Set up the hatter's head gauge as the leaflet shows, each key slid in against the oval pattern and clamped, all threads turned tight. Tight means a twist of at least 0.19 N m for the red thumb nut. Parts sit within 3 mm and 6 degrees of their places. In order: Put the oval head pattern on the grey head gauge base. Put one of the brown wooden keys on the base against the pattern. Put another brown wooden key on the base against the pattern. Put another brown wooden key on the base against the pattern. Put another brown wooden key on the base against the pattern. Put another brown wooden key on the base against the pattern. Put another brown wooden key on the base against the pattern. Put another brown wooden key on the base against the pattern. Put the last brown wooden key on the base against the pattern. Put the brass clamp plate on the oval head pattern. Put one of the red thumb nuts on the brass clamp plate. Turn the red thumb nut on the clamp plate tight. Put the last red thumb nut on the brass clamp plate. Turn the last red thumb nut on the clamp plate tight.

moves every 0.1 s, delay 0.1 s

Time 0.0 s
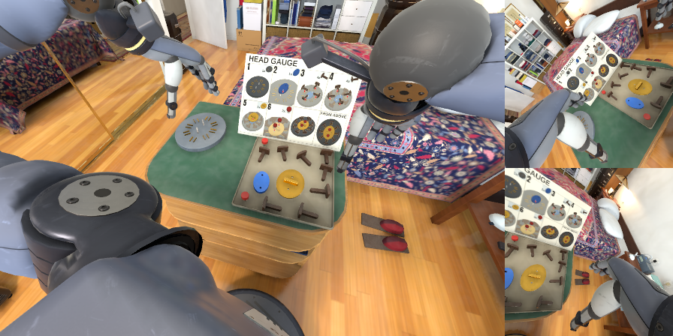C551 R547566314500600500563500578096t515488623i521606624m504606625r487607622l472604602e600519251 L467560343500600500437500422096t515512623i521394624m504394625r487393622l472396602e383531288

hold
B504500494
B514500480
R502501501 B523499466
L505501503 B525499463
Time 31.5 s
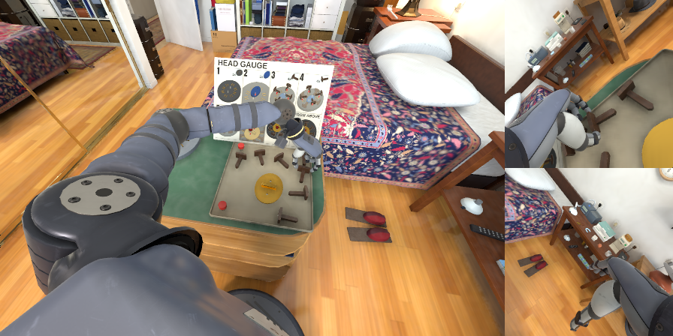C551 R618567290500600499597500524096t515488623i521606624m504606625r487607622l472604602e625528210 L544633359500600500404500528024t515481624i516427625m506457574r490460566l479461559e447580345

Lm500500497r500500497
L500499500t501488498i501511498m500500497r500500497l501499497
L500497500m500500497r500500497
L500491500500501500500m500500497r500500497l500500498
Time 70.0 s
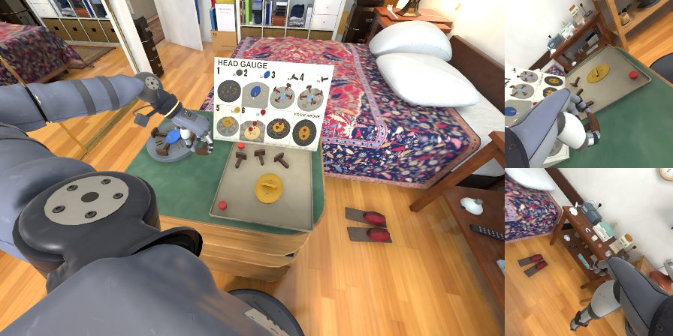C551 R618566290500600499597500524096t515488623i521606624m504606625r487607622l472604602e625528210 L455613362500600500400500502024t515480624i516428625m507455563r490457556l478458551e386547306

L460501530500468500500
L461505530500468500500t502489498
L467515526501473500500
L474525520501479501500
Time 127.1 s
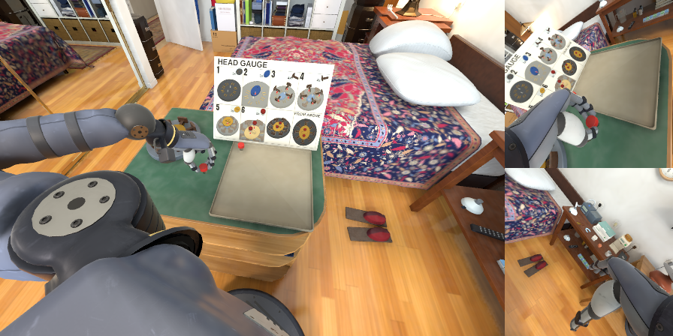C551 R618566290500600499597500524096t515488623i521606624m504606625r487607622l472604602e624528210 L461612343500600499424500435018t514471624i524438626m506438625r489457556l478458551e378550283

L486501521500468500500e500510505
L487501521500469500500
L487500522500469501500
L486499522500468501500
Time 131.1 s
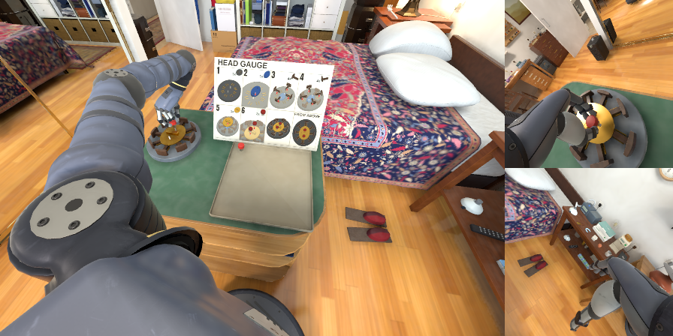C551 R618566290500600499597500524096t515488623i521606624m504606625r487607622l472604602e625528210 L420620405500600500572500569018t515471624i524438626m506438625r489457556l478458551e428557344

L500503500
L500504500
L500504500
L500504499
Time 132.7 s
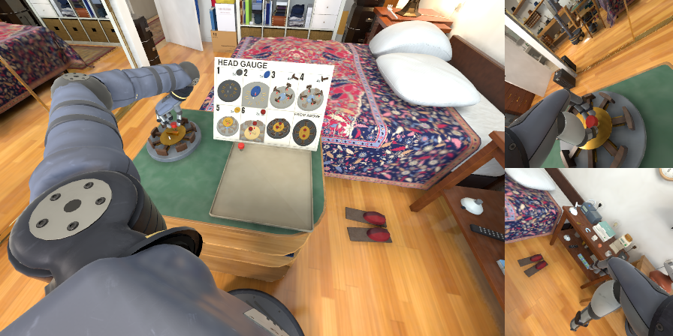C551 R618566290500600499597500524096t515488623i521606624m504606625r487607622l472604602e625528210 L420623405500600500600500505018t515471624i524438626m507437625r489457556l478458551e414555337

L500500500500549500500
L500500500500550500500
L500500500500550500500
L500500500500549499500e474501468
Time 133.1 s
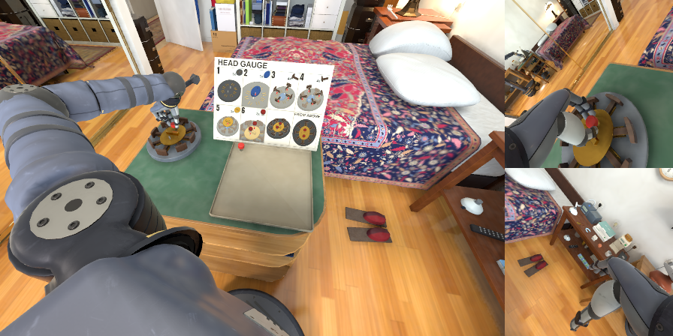C551 R618566290500600499597500524096t515488623i521606624m504606625r487607622l472604602e625528210 L420623405500600500576500435018t515471624i524438626m507438625r489457556l478458551e399554324

L500500500500548499500
L501500500500545499500
L501501500500542499500
L500501499500538499500
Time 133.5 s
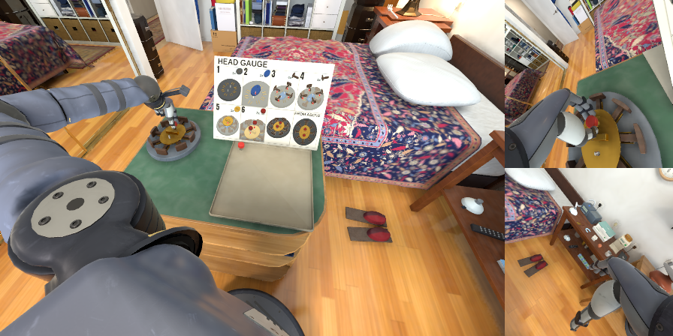C551 R618565290500600499597500524096t515488623i521606624m504606625r487607622l472604602e625528210 L420622405500600499516499401018t514471624i524438626m507437625r489457556l478458551e389553312

L500500499500534499500e498495496
L500500500500532500500
L500501500500531500500
L500500500500531500500
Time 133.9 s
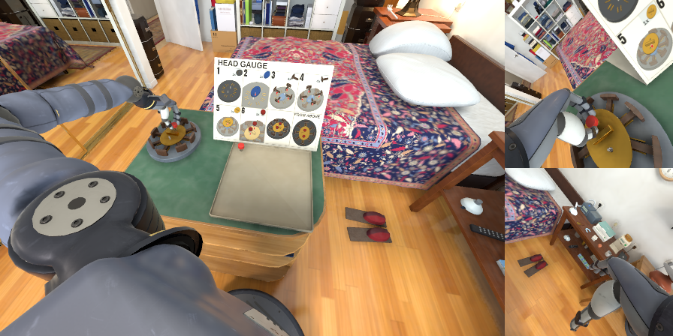C551 R618567290500600499597500524096t515488623i521606624m504606625r487607622l472604602e625528210 L420623405500600500465499406018t515471624i524438626m507437625r489457556l478458551e388553309

L500500500500532500500
L500501500500534500500
L500501500500539500500
L500500500500544500500
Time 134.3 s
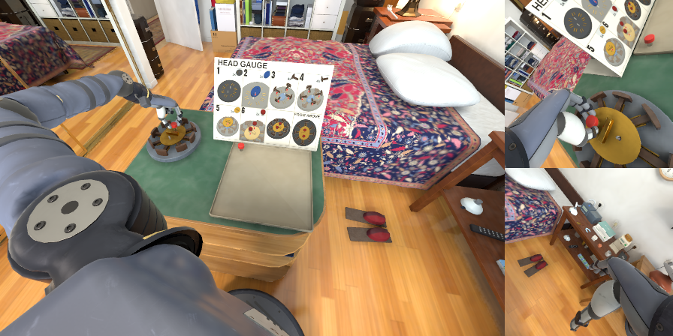C551 R618566290500600499597500524096t515488623i521606624m504606625r487607622l472604602e625528210 L420623405499600500425499434018t515470624i524438626m507437625r489457556l478458551e391555314

L500500500500544499500
L500500500500541500500
L500500500500531500500
L501500500500515500500
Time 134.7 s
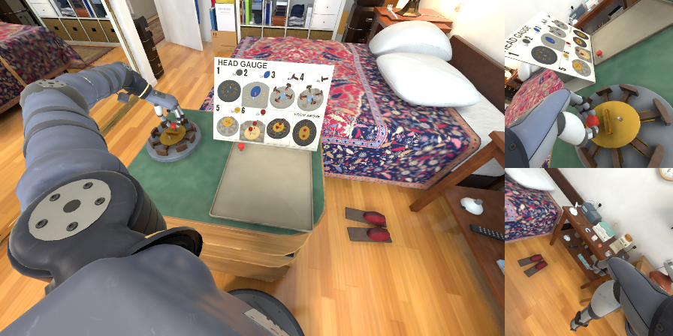C551 R618566290500600499597500524096t515488623i521606624m504606625r487607622l472604602e625528210 L420623405500600500400500490018t515471624i524438626m507438625r489457556l478458551e405555330

hold
hold
hold
Lt500493498i499504499m500503499
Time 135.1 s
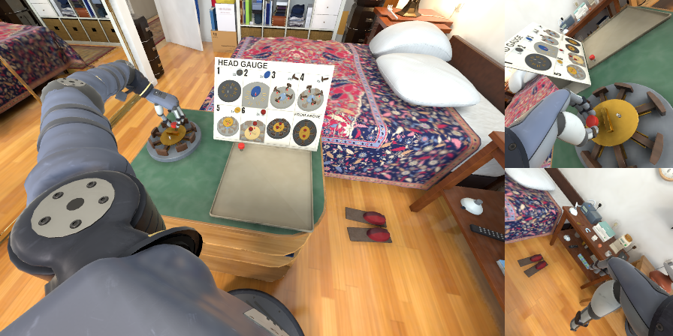C551 R618566290500600499597500524096t515488623i521606624m504606625r487607622l472604602e625528210 L420623405500600500400500498018t515471624i524438626m507438625r489457556l478458551e410557334

L500499500500498500500t500501500i500501500m500501500
L500498500500493500500t500501500i500498500m500498500
L500498500500487500500t500502500i500497500m500497500
L499499499500473500500t500503500i500496500m500496500
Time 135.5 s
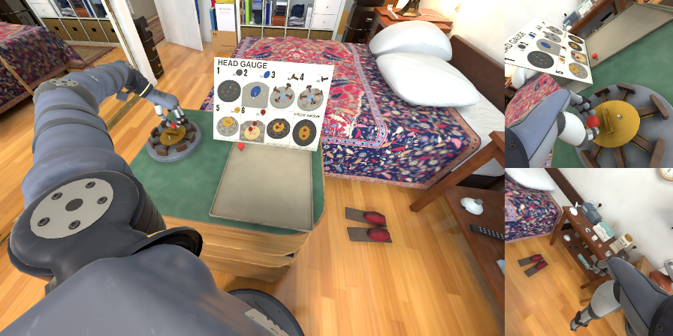C551 R618566290500600499597500524096t515488623i521606624m504606625r487607622l472604602e625528210 L420623405500600500400500490022t515473625i524437626m507437626r489457556l478458551e408556333

L499500499500460501500t500504500i500494500m500494500r500501502l500501501
L499499499500456500500r501503503l501502505
L500499499501458500500t500501500r500502506l500501503
L501500500501461500500r500501504l501501505
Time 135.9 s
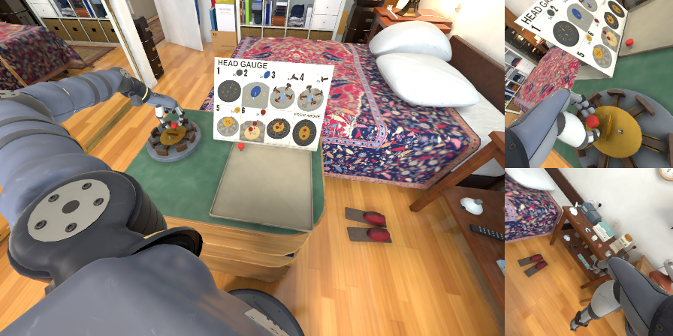C551 R618566290500600499597500524096t515488623i521606624m504606625r487607622l472604602e625528210 L420623405500600499422499438031t515477625i524431626m507431625r490460558l478460554e395555319

L501499500501465500500t500499500l500500503
L500499500500468500500r500500502
L500500500500469500500r500500502l500500502
L500500500500469500500r500500502e498496497
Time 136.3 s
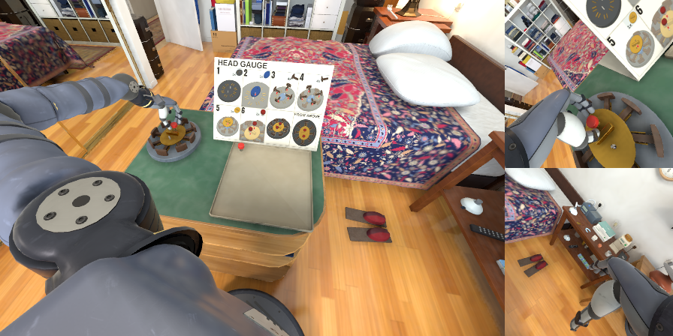C551 R618566290500600499597500524096t515488623i521606624m504606625r487607622l472604602e625528210 L420622405499600499462499407031t515476625i524430626m507430625r490460562l478460557e389552311

L500500500500469500500r500500502
L500500500500468500500r500500502
L500500500501463500500r500500502l501501501
L500500501501458500500
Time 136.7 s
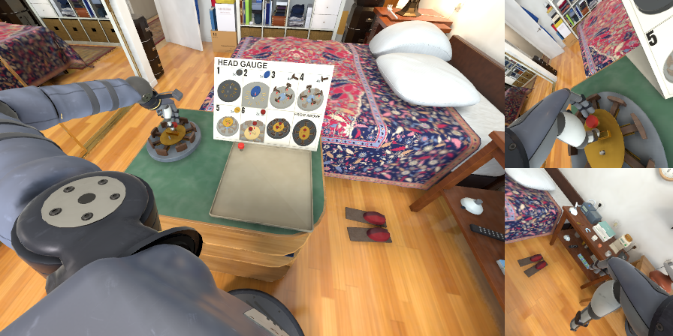C551 R618566290500600499597500524096t515488623i521606624m504606625r487607622l472604602e625528210 L420622405500600499509499400031t515476625i524430626m507430625r490460565l478460559e389550310

L500499501500455500500
L500500501500452500500
L500500500500450501500
L500500500499449501500
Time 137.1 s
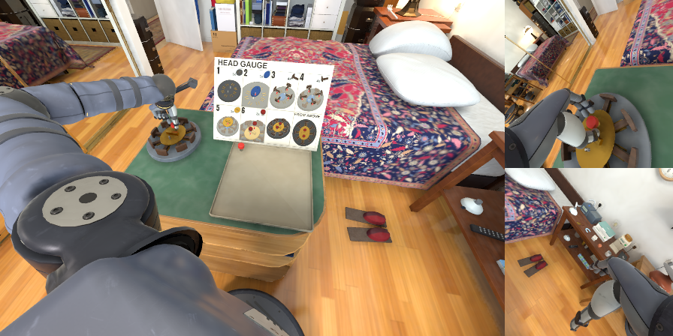C551 R618566290500600499597500524096t515488623i521606624m504606625r487607622l472604602e625528210 L420622405501600501571500429031t515476625i524430626m507430625r490460566l479461559e394553319

L501501500499449500500
L501501499499450500500e535507532
L500500499499450500500
L500498500499450500500
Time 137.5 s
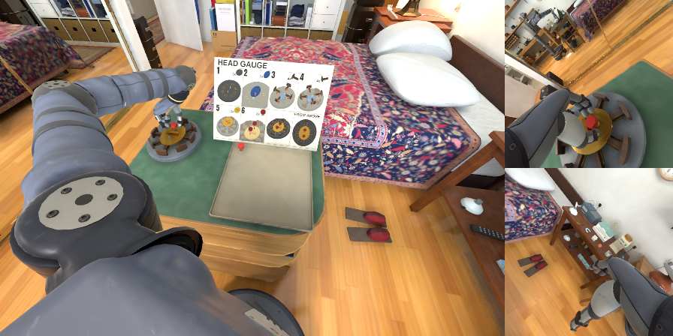C551 R618566290500600499597500524096t515488623i521606624m504606625r487607622l472604602e625528210 L420622405500600501600500497031t515476625i524430626m507430625r490460566l479461559e407557332

L501501499498451500500
L501500500499454500500
L501500500500465500500
L500500499500484501500
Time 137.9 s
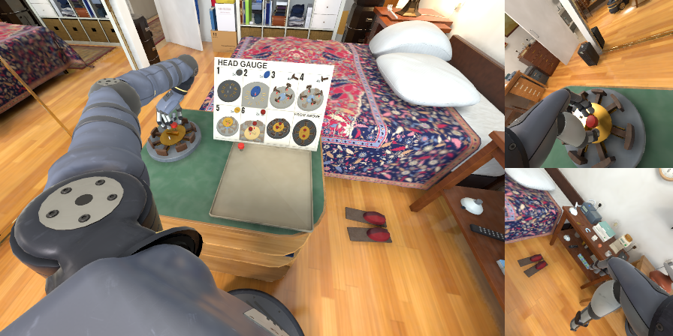C551 R618566290500600499597500524096t515488623i521606624m504606625r487607622l472604602e624528210 L420622405500600500577500563031t515476625i524430626m507430625r490460566l479461559e425561342

hold
L499500499500500500500
L500500500
hold
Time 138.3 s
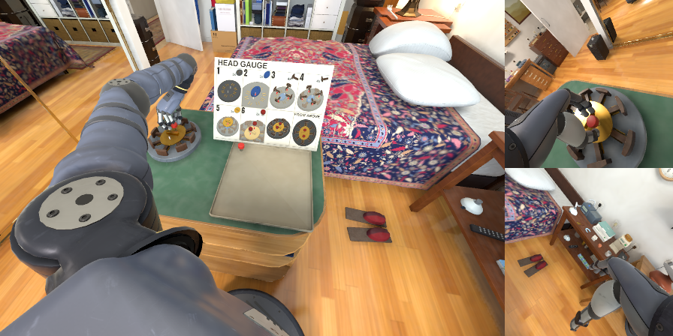C551 R618566290500600499597500524096t515488623i521606624m504606625r487607622l472604602e625528210 L420622405500600500572500569031t515476625i524430626m507430625r490460566l479461559e429562345

hold
L500500500500501500500t500494500i500507500m500505500
hold
L499501500500502500500t500494500i500507500m500506500
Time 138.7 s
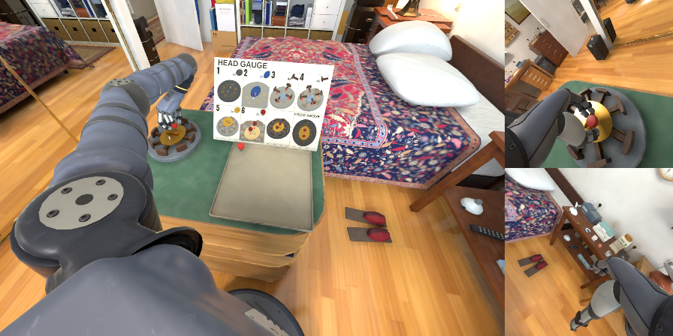C551 R618566290500600499597500524096t515488623i521606624m504606625r487607622l472604602e625528210 L420622405500600500573500569025t515473625i524434626m507433626r490460566l479461559e429562344

L500502500500503500500t500495500i500507500m500506500
L500501500500504500500t500499499i499503499m500501499
L500501500500505500500t500494498i499504498m499502498
L500502500500509500500t501488496i498506497m499504497r500500497l500500497
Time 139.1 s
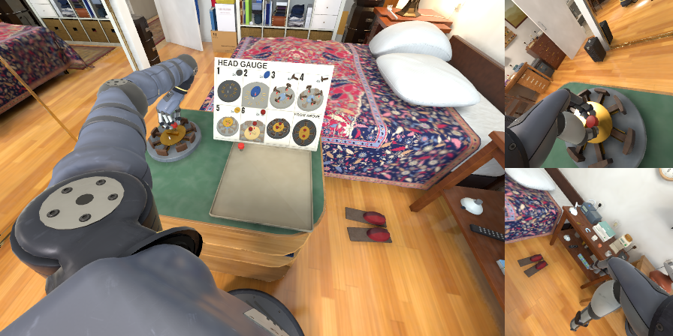C551 R618566290500600499597500524096t515488623i521606624m504606625r487607622l472604602e625528210 L420623405500600500576500565020t515472625i524437626m507436625r490460566l479461559e428562344

L500501500500516500500t501487496i499507498m500505498l501500497
L500500500500531500500t500489497m500504499r500500497
L500500500500546500500t500491498r500500497l501499498
L499500500500553499500t500490498l501500498
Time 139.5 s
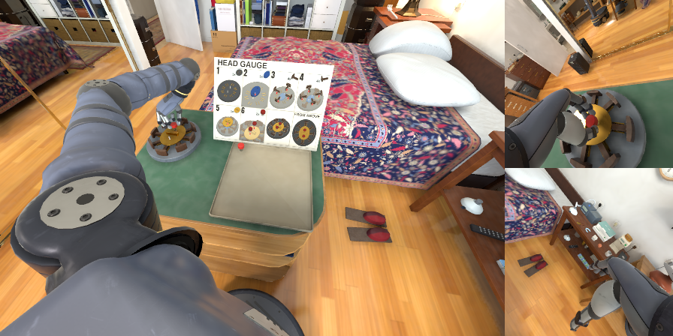C551 R618567290500600499597500524096t515488623i521606624m504606625r487607622l472604602e624528210 L420623405500600500594500534018t516470624i524437626m506436625r490460563l479461557e420560340

L499500500500554499500t500488497i499507498m500505499r500500497l500500498
L500501500500554500500t501486496i499507498r500500497l500500498
L500501500500554500500t501485496l500500498
L500501500500554499500m500505498r500499498l500499498
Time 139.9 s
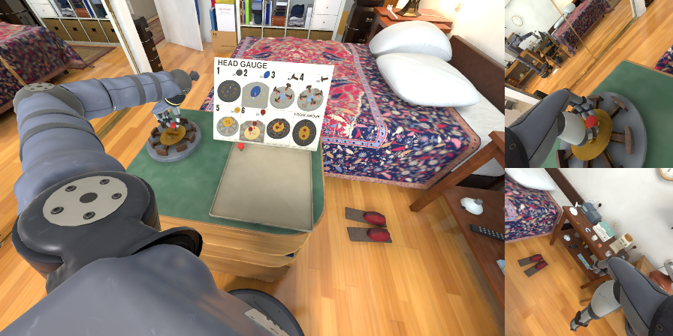C551 R618566290500600499597500524096t515488623i521606624m504606625r487607622l472604602e624528210 L420623405500600500589500454018t515470624i524438626m506437625r490460559l479460554e403556328

Re500500500 L500501500500553499500r500499498l500499498e472491467
L500501500500550499500
L500501500500547499500
L500501500500541499500t500486496i498508498r500499499l500499499e492489485
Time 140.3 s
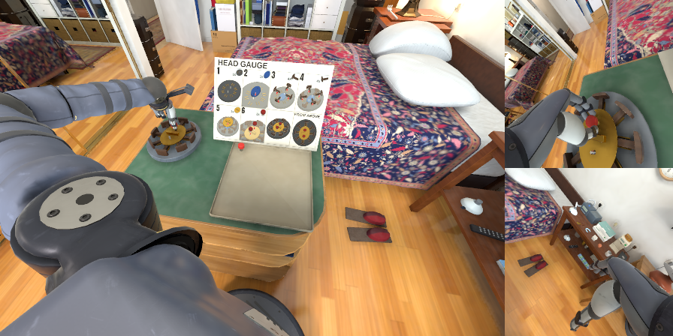C551 R618566290500600499597500524096t515488623i521606624m504606625r487607622l472604602e625528210 L420623405500600499531499405018t516470624i524438626m506437625r490459557l478459552e391552315

L500501500500534499500
L500501500500530499500
L499501501500529499500i499509497r499498499
L499501501500529499500
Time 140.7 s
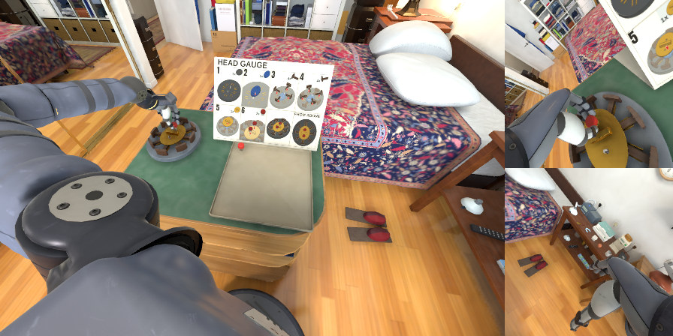C551 R618566290500600499597500524096t515488623i521606624m504606625r487607622l472604602e624528210 L420623405500600499479499402018t515470624i524437626m506436625r490459556l478458551e389548310

L500501501500529500500
L500501501500530500500
L500501501500532500500
L500501500500537500500
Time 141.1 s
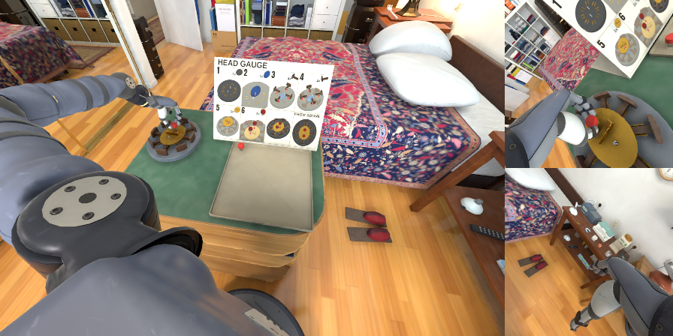C551 R618566290500600500597500524096t515488623i521606624m504606625r487607622l472604602e624528210 L420623405500600499439499421018t515470624i524438626m506437625r490457556l478458551e390551313

L500501500500541500500
L500500501500543500500
L500500501500542500500
L501500501500538500500
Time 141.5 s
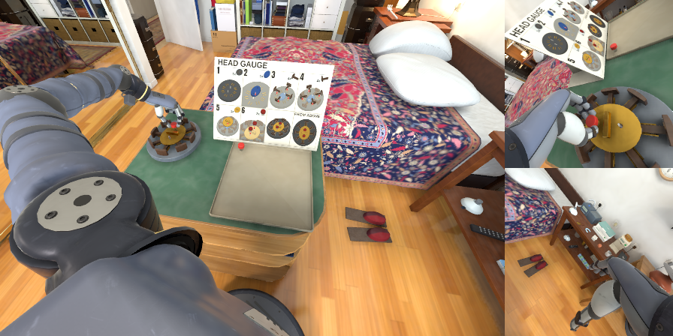C551 R618566290500600500597500524096t515488623i521606624m504606625r487607622l472604602e625528210 L420623405500600500405500470018t515470624i524438626m506437625r490457556l478458551e398555323

L501500500500524500500
L501500500
hold
hold
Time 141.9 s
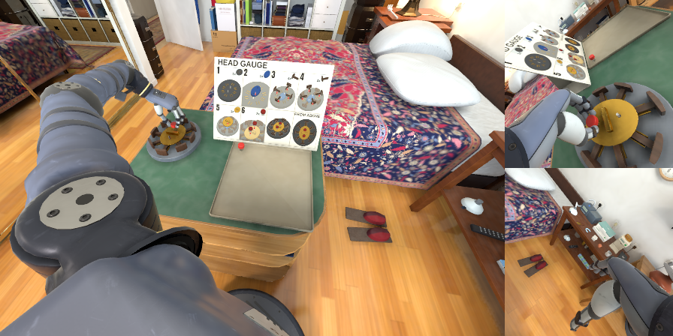C551 R618566290500600499597500524096t515488623i521606624m504606625r487607622l472604602e625528210 L420623405500600500400500498018t516470624i524438626m506437625r490457556l478458551e409558333

Lt499489497i498506498m500503499
L501499500499498500500t500496499i499502499m500501499
L501499500500493500500t500501500i500499500m500499500
L500498500500487500500t500502500i501498500m500498500
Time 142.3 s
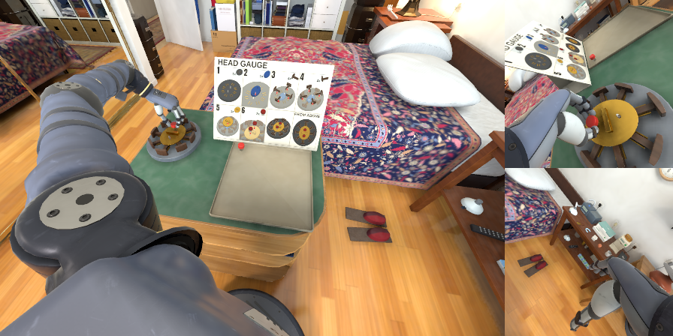C551 R618566290500600499597500524096t515488623i521606624m504606625r487607622l472604602e625528210 L420623405500600500400500495019t516471625i524438625m506437625r490457556l478458551e409558333

L500498500500473500500t500502500i500496500m500496500
L500500500500460500500t501503500i500496500m500495500
L499500499500456500500t500504500i500494500r500502504l500502504
L499500499500456500500t500503500i500496500r500501504l500501503
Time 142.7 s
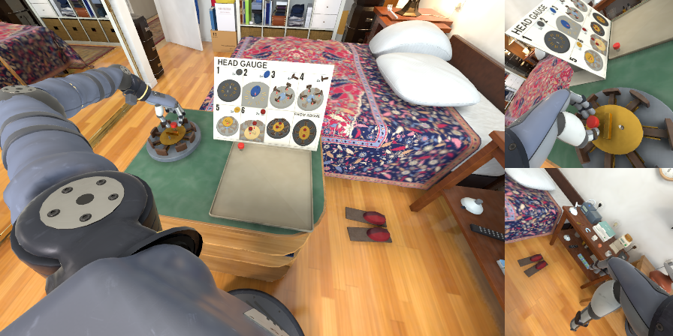C551 R618566290500600499597500524096t515488623i521606624m504606625r487607622l472604602e625528210 L420622405500600499412499452027t516475625i524433625m506432625r490457556l478458551e398554323

L500500499501460500500t499501500r500502507l501502506
L500499500501467500500i499500500l501500503
L500499500501471500500r500500504l500500503
L500500500500471500500t500499500r500500502l500500502
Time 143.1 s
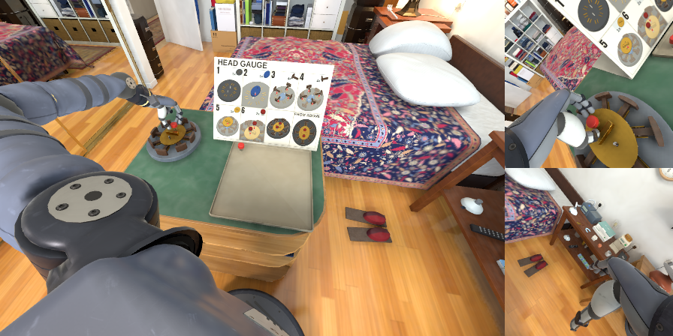C551 R618566290500600499597500524096t515488623i521606624m504606625r487607622l472604602e624528210 L420622405500600500451499413031t515477625i524430625m506431625r490460563l478460557e390550312

L501500499500471500500r500500502
L501500500500471500500m500499501
L500500500500472500500r500500501l501500501
L500500500500468500500r500500501
